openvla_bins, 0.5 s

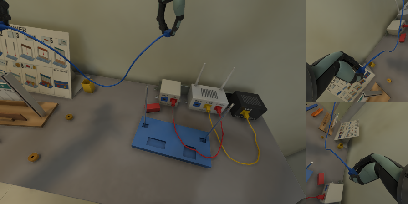R 44 -196 345, 1 60 80, -78 -50 38, 12, tips 13 28 104, 18 52 105, 4 53 106. L -317 -161 253, -16 66 74, -23 70 -68, 12, tips 12 -27 104, 17 -52 105, 4 -51 105. Base. Camera 1250, 8 -68 -73

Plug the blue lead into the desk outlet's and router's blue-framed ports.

126 128 127 128 128 128 0 128 128 128 128 128 128 128 128 128 126 129 127 128 128 128 0 128 128 128 128 128 128 128 128 128 130 124 123
